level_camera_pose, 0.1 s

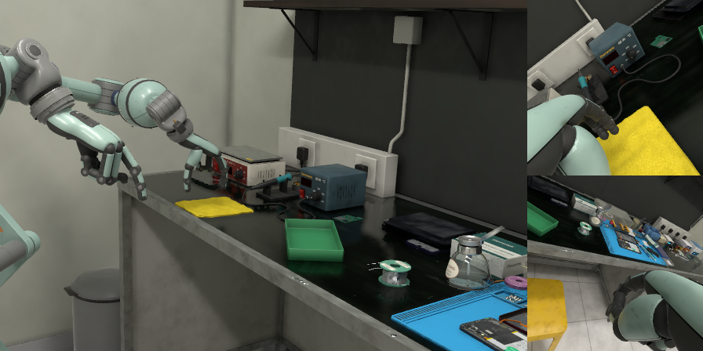R -240 268 946, 1 100 0, 99 -1 -10, 0, tips 33 78 94, 29 109 121, 5 40 64, -10 38 59. L -129 395 1519, 0 100 0, -84 0 -55, 80, tips 15 0 124, 24 -94 125, 6 -96 125, -10 -40 66. Camera 460, 1 23 97, 100 -4 0
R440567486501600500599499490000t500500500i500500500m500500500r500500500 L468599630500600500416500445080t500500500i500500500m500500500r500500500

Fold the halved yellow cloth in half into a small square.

L468600630500600500416500446062t500490500i500509500m500511500r500501500
